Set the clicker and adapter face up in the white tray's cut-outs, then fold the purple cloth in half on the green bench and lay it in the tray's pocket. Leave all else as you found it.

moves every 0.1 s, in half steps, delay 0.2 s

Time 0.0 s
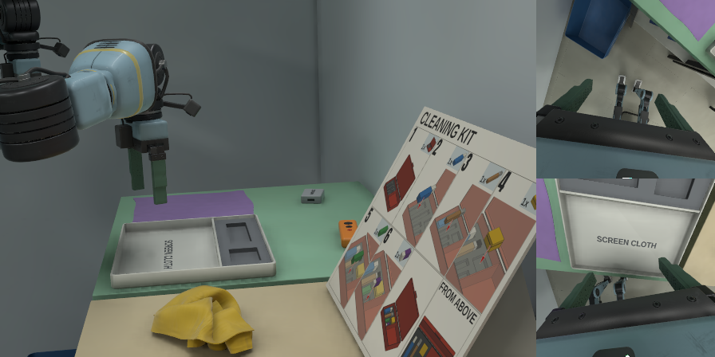C513 R445574557501600499546499411110e424529483 L371551633500600500546500411110e321510690

hold
B503500500
B511499499
B523497497
B535496495
B545495494
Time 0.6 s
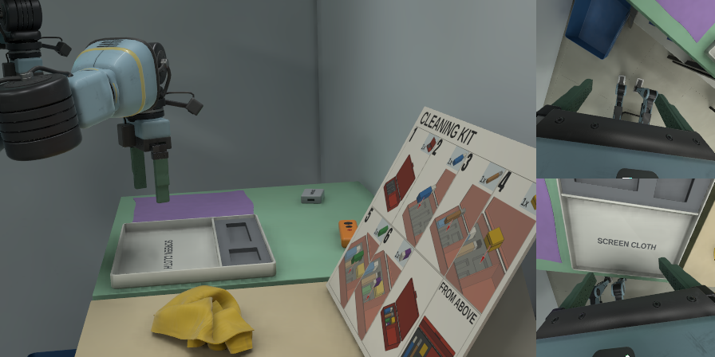C513 R447573558501600500546499411110e425529484 L374551634501600500546500411110e323510691

B553495494
B559494493
B563493492
B565493492
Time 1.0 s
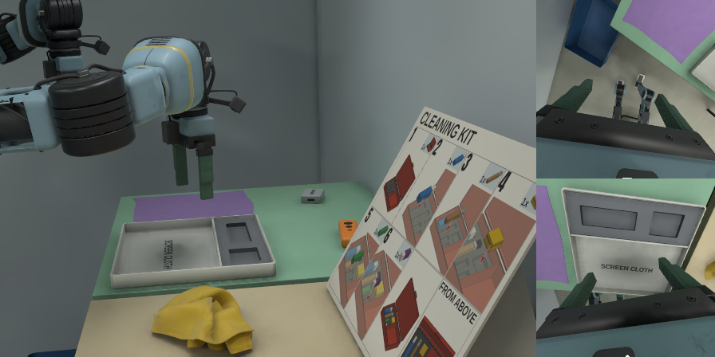C513 R466574563501600500544499410110e441529489 L395551641500600500544500410110e343510697

B565493492
B563493492
B559493493
B553494494
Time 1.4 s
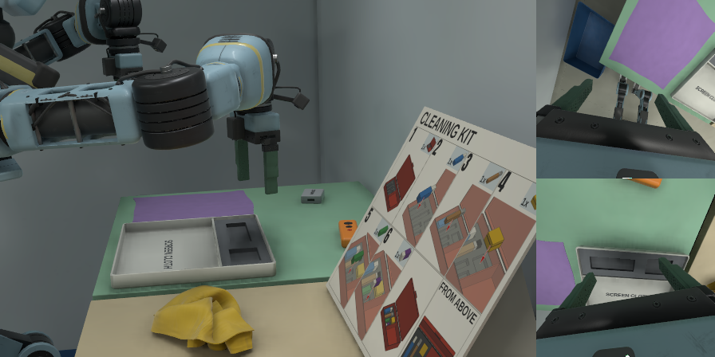C513 R496574570501600499542499409110e472529497 L427551650500600500542500409110e380510709

B545495494
B535496495
B525498497
B514499498
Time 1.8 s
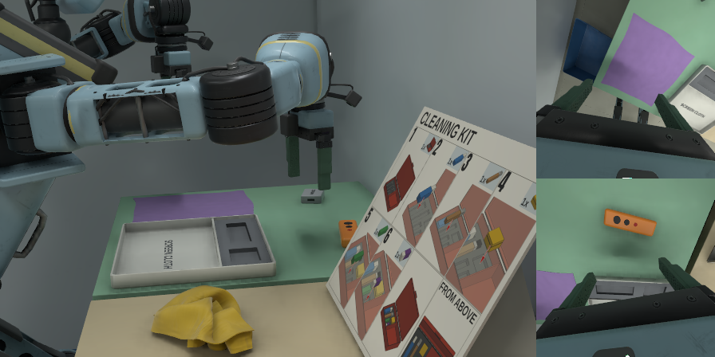C513 R514574573500600499540499408110e487529501 L446551654500600500540500408110e398510714

hold
hold
hold
hold
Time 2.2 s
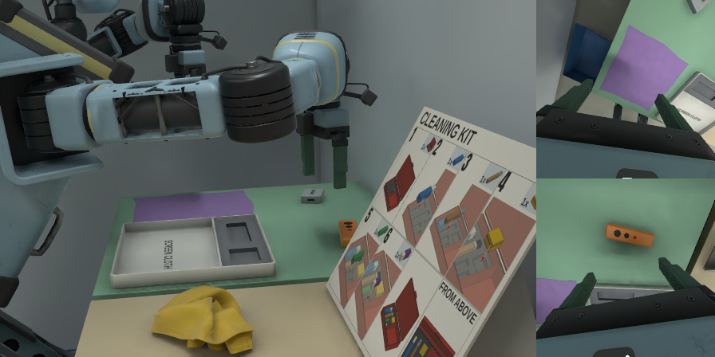C513 R519574574500600499540499408110e493529502 L452551655500600500540500408110e406510716

hold
hold
hold
R502502500500494500460
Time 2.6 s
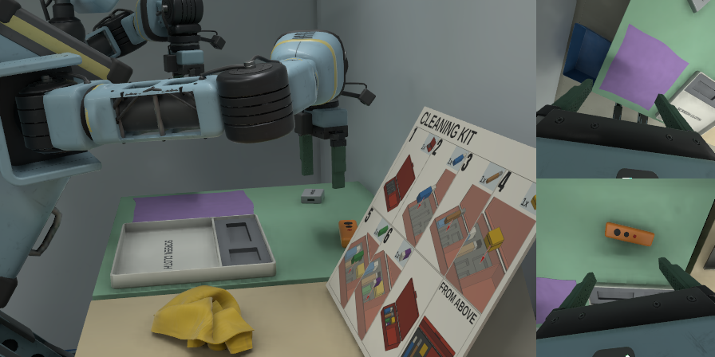C513 R519574574501600499540499408110e493529502 L451551655500600500540500408110e405510716

R504504498500486500460
R506506498500478500460
R510506498500470500473
R512508498500464500500
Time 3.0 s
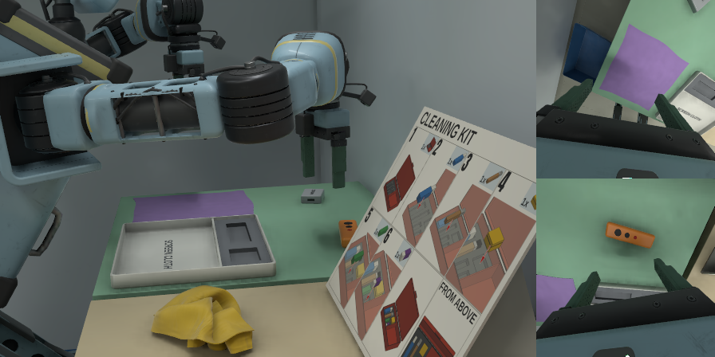C513 R519574574501600499546499411088e493529502 L451551655500600500540500408110e405510716

R510508496500464500500
R510510496500464500500
R512510496502462500500
R512510498502462500500
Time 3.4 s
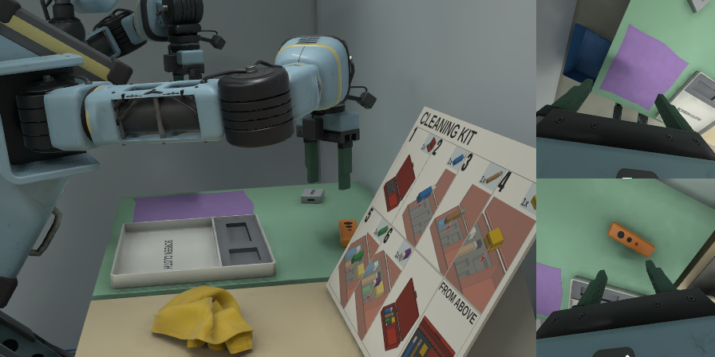C513 R522576573500600499568499426068e493530502 L451551655500600500540500408110e405510716

R512512496500464500500e500500500
R510514496500464500500e500498500
R512514498500462500500
R512516496500462500500
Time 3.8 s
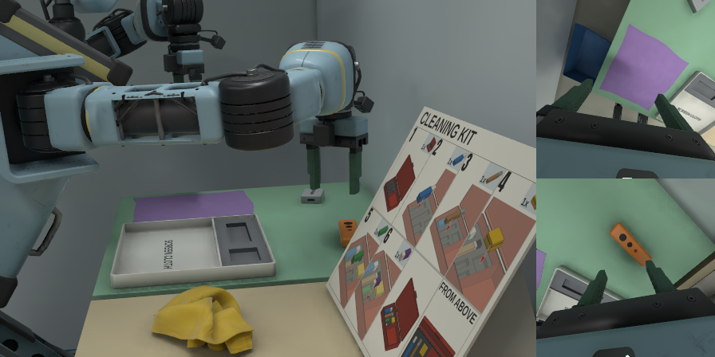C513 R524578573500600500586500448068e493531502 L451551655500600500540500408110e405510716

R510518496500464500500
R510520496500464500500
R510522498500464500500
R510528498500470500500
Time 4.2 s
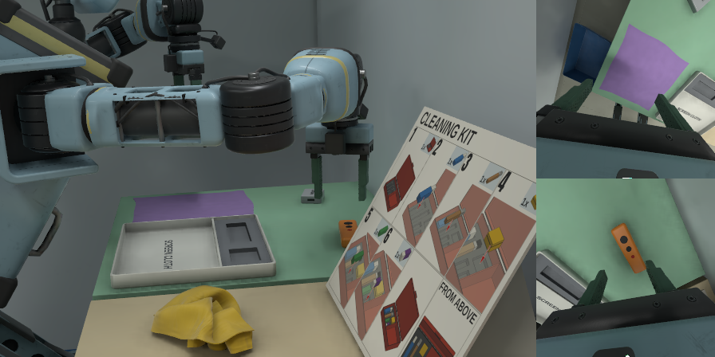C513 R527582572500600500597500474068e493533502 L451551655500600500540500408110e405510716

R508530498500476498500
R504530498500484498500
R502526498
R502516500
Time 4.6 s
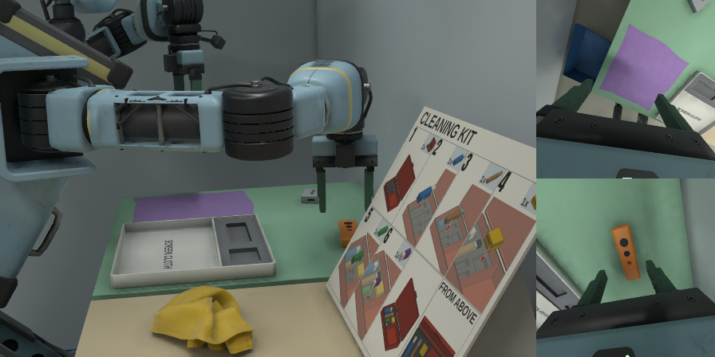C513 R528588571500600500600500495068e493535503 L451551655500600500540500408110e405510716

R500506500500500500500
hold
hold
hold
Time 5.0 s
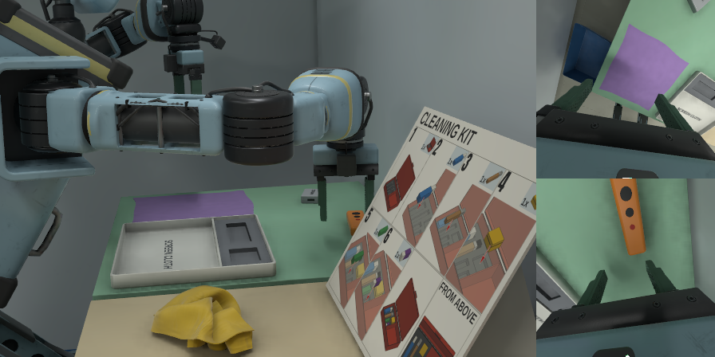C513 R529591571500600500600500497068e493537503 L451551655500600500540500408110e405510716

hold
R506500514
R513500528
R517500543500498500500e515494545
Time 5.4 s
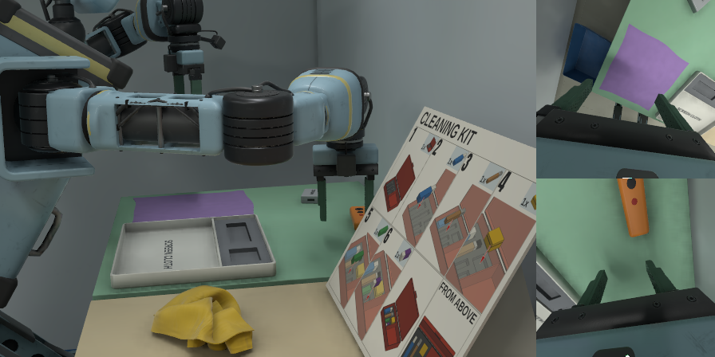C513 R529591572500600500600500497068e494537504 L451551655500600500540500408110e405510716

R516500547
R515498539
R511500524
R506500512
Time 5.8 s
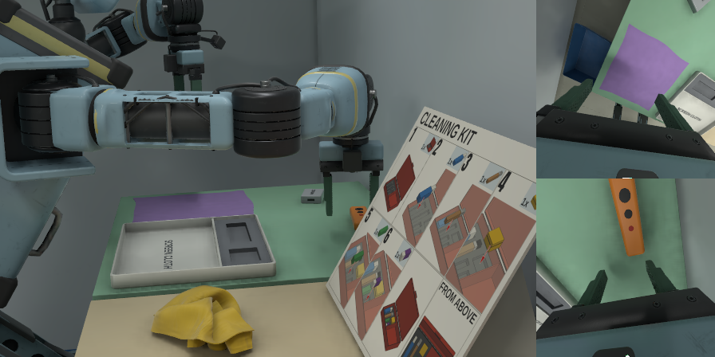C513 R532591580500600500600500498068e496536511 L451551655500600500540500408110e405510716

R502500504500498500500
hold
hold
hold
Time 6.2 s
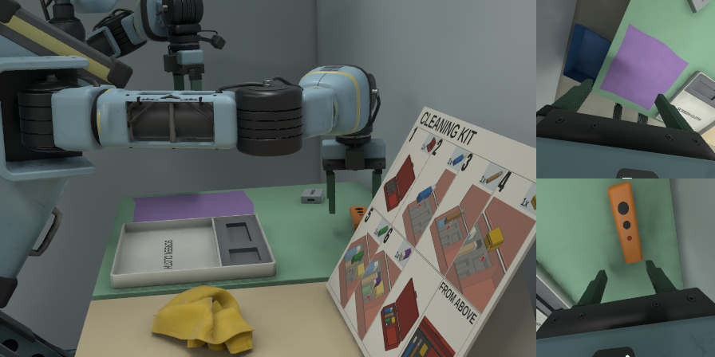C513 R533591583500600500600500498068e497537515 L451551655500600500540500408110e405510716

R506500514
R511500532
R514500548
R516500553
R513500542
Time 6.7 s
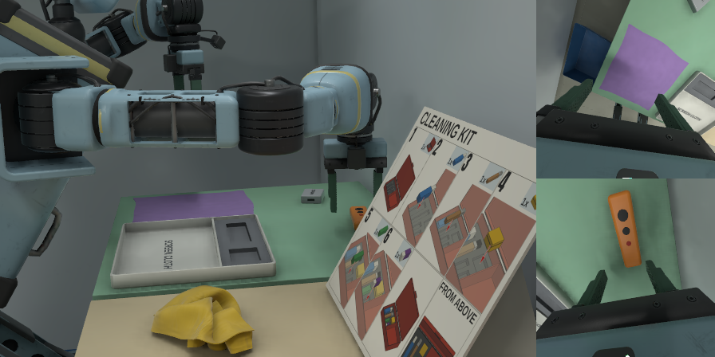C513 R534591586500600500600500498068e498537518 L451551655500600500540500408110e405510716

R507500528502498500500
R504500514
R502500504500500500500
hold
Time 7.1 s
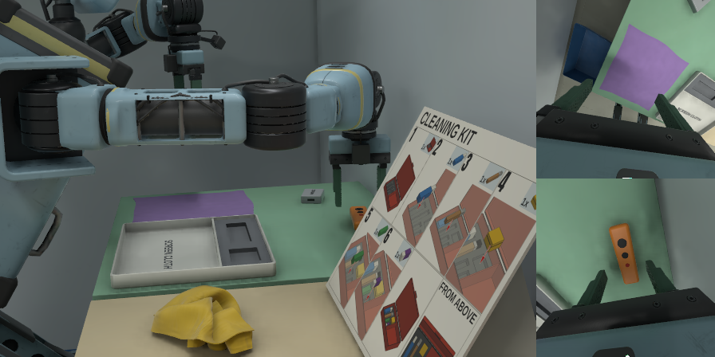C513 R537591595500600500600500499068e499537528 L451551655500600500540500408110e405510716

hold
hold
R502510504
R504520506500502500500
R504526506
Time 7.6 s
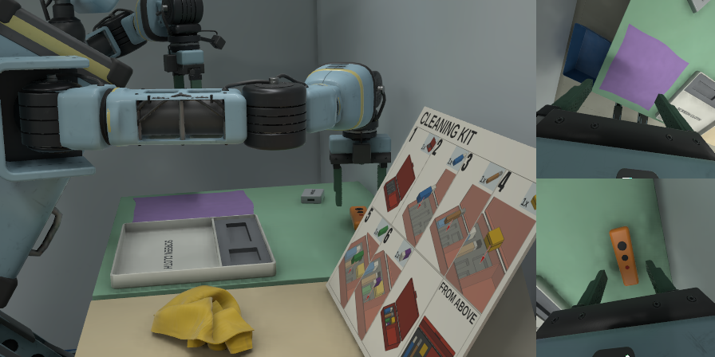C513 R537591596500600500600500499068e499537529 L451551655500600500540500408110e405510716

R502526504500502500478
R500522502e500504502
R500516500
R500508500
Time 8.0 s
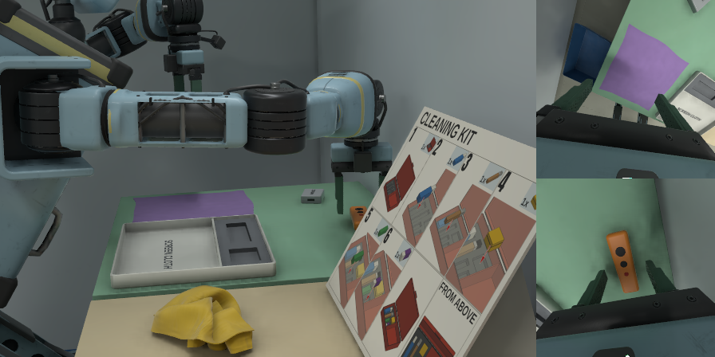C513 R538596597500600500600500498066e499539530 L451551655500600500540500408110e405510716

hold
hold
R500500500500500500482
hold
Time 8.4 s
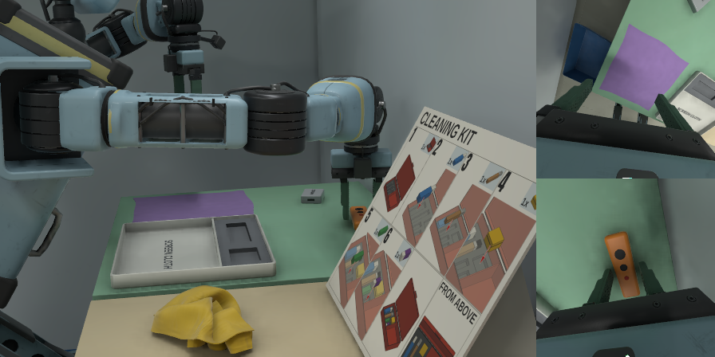C513 R538598597500600500600500498046e499540530 L451551655500600500540500408110e405510716

hold
hold
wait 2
R500484500
R498464498500498500500
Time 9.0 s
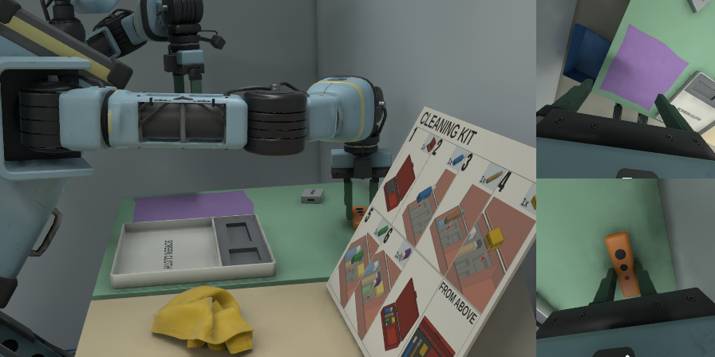C513 R538598597500600500600500498033e499540530 L451551655500600500540500408110e405510716

R484442493500496500500
R466434487500496500500
R441448478500494500500
R419472469500494500500e494484440
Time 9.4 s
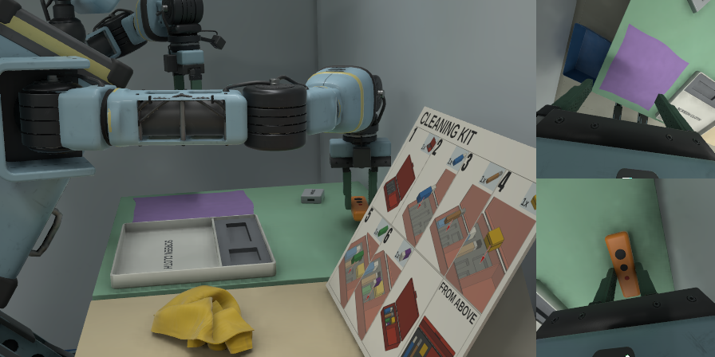C513 R536589596500600500600500499033e499535527 L451551655500600500540500408110e405510716

R407490465500494500500e490490434
R403498465500492502500e488498440
R403502465498492502500e488502448
R403502465498494502500e488498452
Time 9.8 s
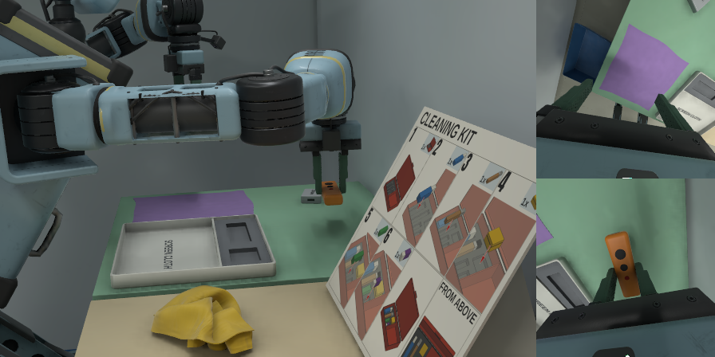C513 R518584589501600500600499504033e497533513 L451551655500600500540500408110e405510716

R403502465500494502500
R403500467500494502500
R405502467500494502500
R411506467498494502500
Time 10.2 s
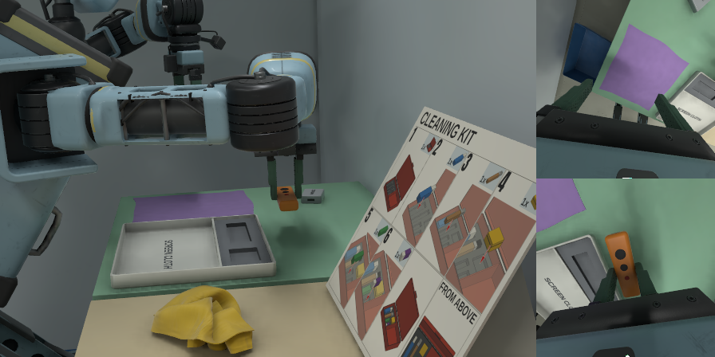C513 R500584583501600500600499508033e495533506 L451551655500600500540500408110e405510716

R431518474498494502500
R453532482
R474534491
R490528498
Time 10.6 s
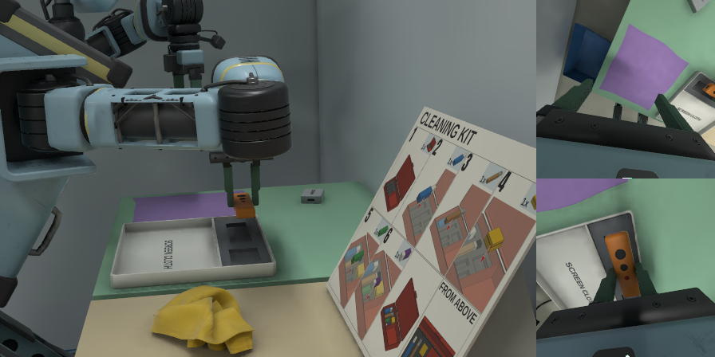C513 R482585577500600500599500513033e492534500 L451551655500600500540500408110e405510716

R498516500e500500498
hold
hold
hold
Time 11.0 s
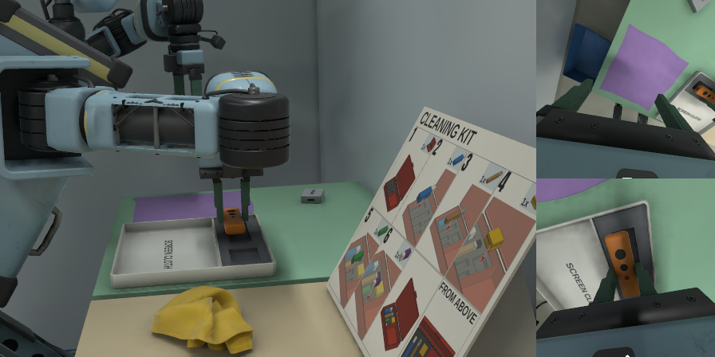C513 R478591575500600500599500513033e492537499 L451551655500600500540500408110e405510716

hold
R502502500
R506504500
R508506500
R510506498
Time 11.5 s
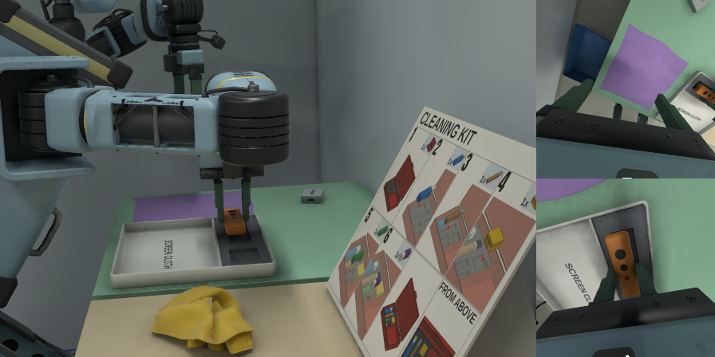C513 R479591575500600500599500513033e492537499 L451551655500600500540500408110e405510716

R510506498500502500500
R506508498
R502510500
R500510500
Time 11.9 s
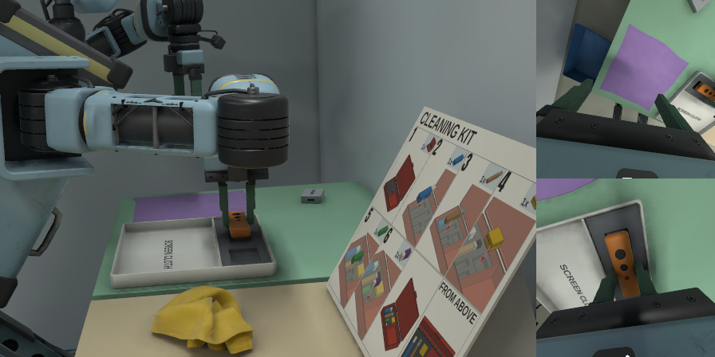C513 R481593575500600500599500512033e492538499 L451551655500600500540500408110e405510716

R500510500
R500512500
R500512500
R500510500
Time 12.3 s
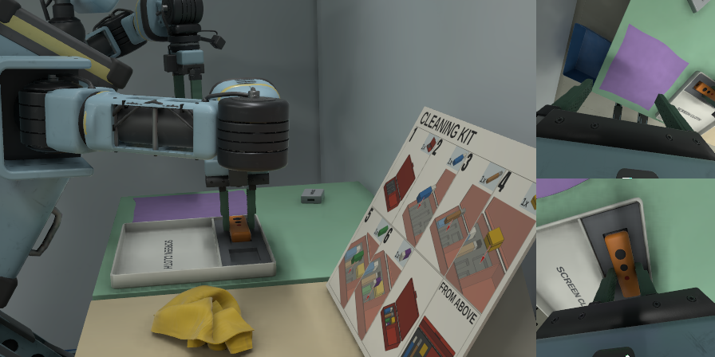C513 R481595575500600500599500512033e492539499 L451551655500600500540500408110e405510716

R500500500
hold
hold
hold
hold
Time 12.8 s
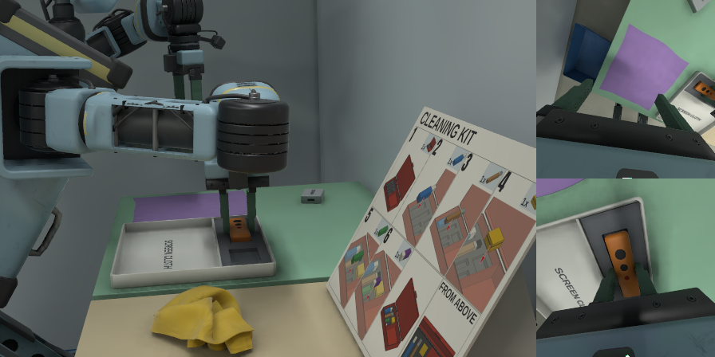C513 R481596575500600500599500512033e492539499 L451551655500600500540500408110e405510716

hold
R500500500500500500511
hold
hold
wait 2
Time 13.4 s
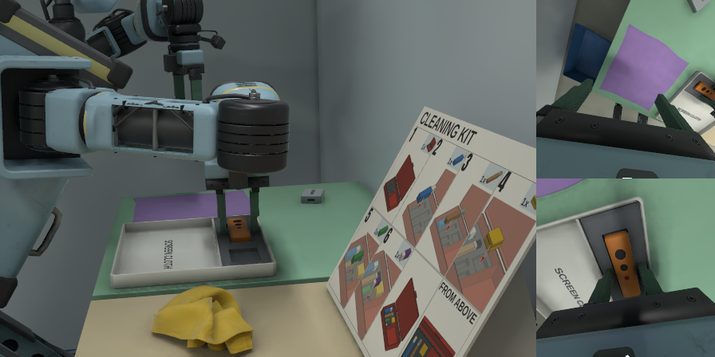C513 R481596575500600500599500512044e492539499 L451551655500600500540500408110e405510716

R500488500
R500470500
R508452514500502500500
R519440537500504500500
R532454561500506500500
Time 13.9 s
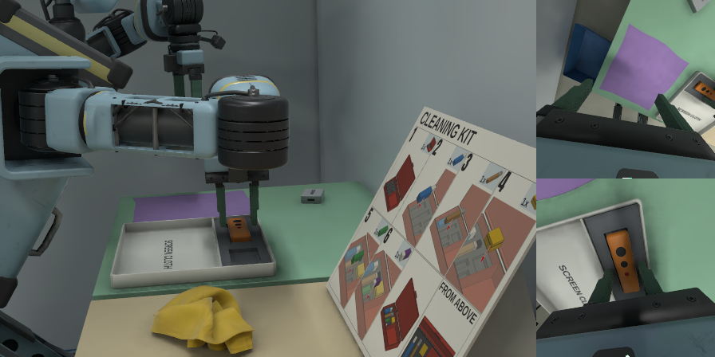C513 R481592575500600500599500512044e492538499 L451551655500600500540500408110e405510716

R543480581500510500534
R549496592500512500500e521492587
R549500596502512500500
R549500596502510498500
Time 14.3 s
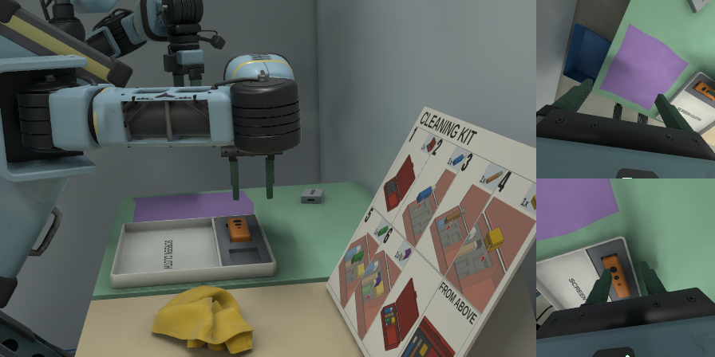C513 R488584590499600499600501506058e496534511 L451551655500600500540500408110e405510716

R549502594500510498500
R551500594500512500500
R551500594502512500500
R551500594502512498500e489494594
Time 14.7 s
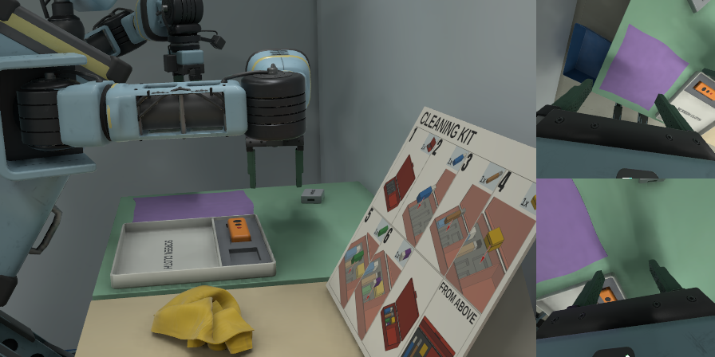C513 R499584610500600499600500498078e499533531 L451551655500600500540500408110e405510716

R551502596500512498500e481492597
R547504592500510498500e475496601
R545510586500510498500e467502601
R540520571502508498500e465508587
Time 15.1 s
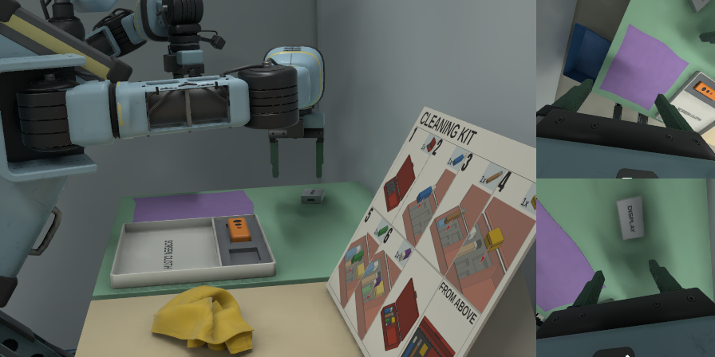C513 R510584630499600499599501489078e496533552 L451551655500600500540500408110e405510716

R528538551502506498500e470518569
R519546531500504498500
R510540514
R504526504
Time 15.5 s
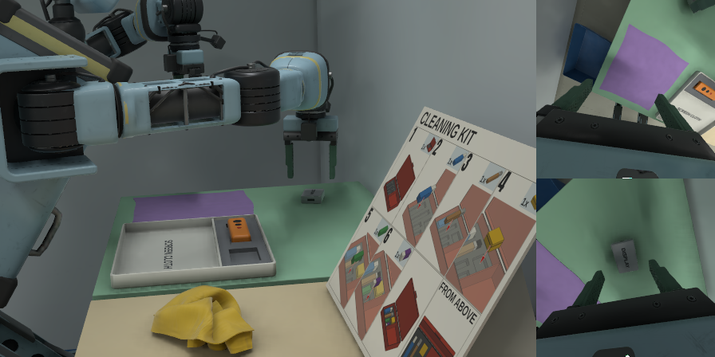C513 R517590644499600499599501483078e488536573 L451551655500600500540500408110e405510716

hold
hold
hold
hold
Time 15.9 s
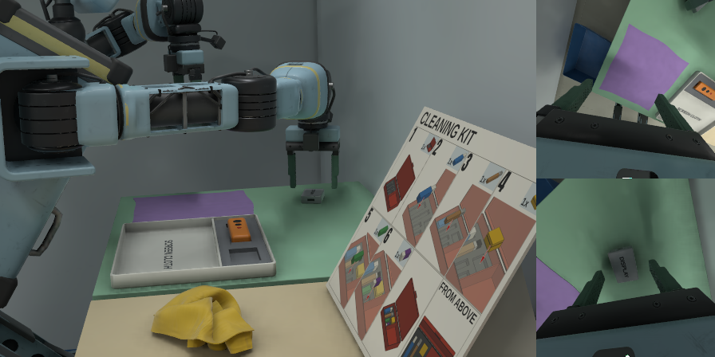C513 R518594645500600500599500483078e487538574 L451551655500600500540500408110e405510716

hold
R498508498
R494518498500500500478
R496520498
R498516500
hold
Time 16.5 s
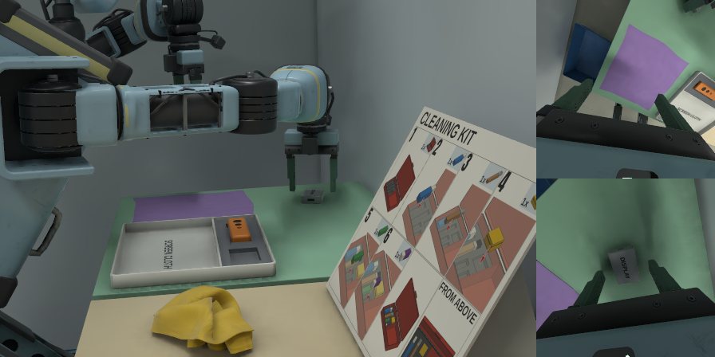C513 R517596644500600500599500483062e488539573 L451551655500600500540500408110e405510716

R500504502
R500500500502500500482
R500500500
R500500500500500500500
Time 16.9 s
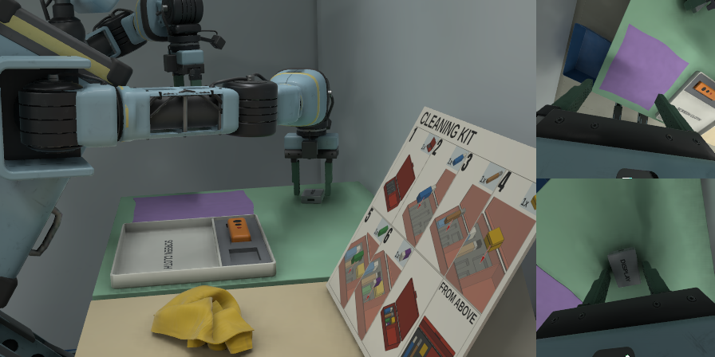C513 R517598645500600500599500483050e487540573 L451551655500600500540500408110e405510716

R500500500
hold
hold
R500482500500498500500
R498460496
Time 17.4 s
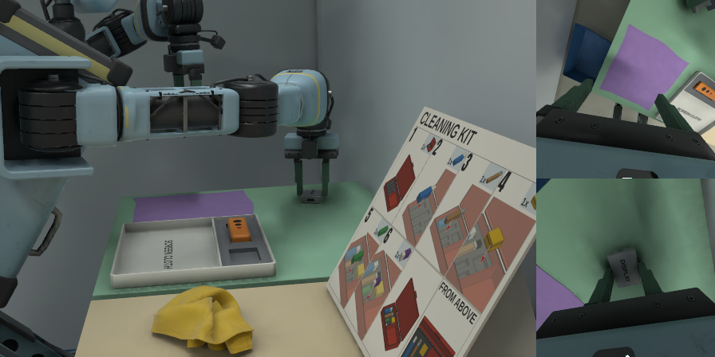C513 R517598645500600500599500483043e488540573 L451551655500600500540500408110e405510716

R493440476500494500500
R486436452500492500500e532464439
R478454427500492500500e537472409
R471482409500492502500e536490393
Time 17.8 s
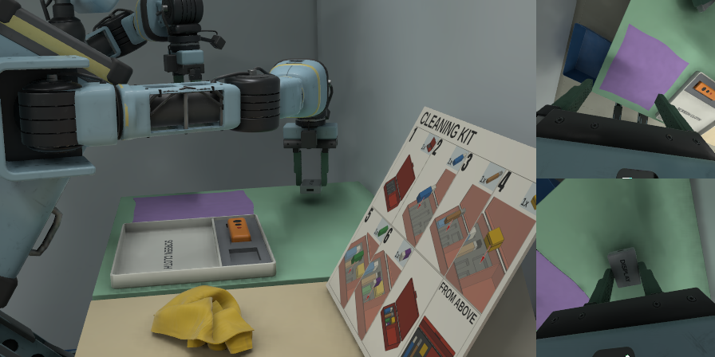C513 R516588641500600500599500487043e492534566 L451551655500600500540499408110e405510716

R467496399500492502500
R465500397498492502500
R465500397498492502500
R467502395498492502500
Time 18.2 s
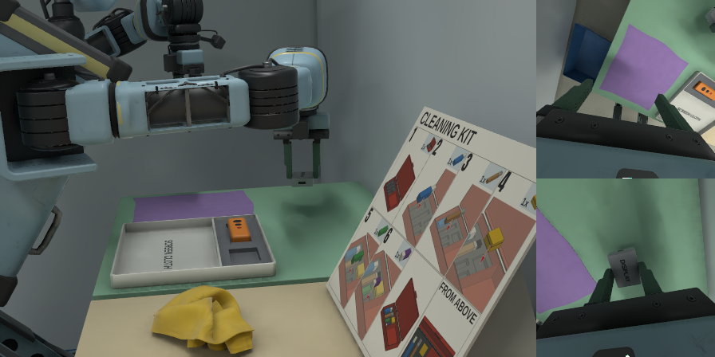C513 R511584625501600501600499492043e497533548 L451551655500600500540500408110e405510716

R467502395500492502500e498498392
R467502395500492502500
R465500395498494500500
R465502397498494500500
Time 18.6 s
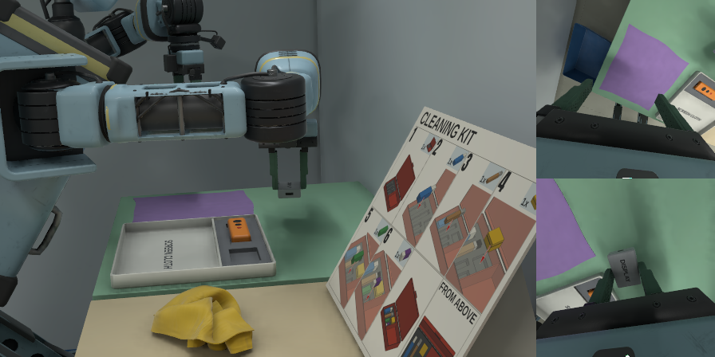C513 R502584600500600501600500499043e498533519 L451551655500600500540499408110e405510716

R467502397498492502500
R467500395500492502500
R467500397500492500500
R467502397498492500500
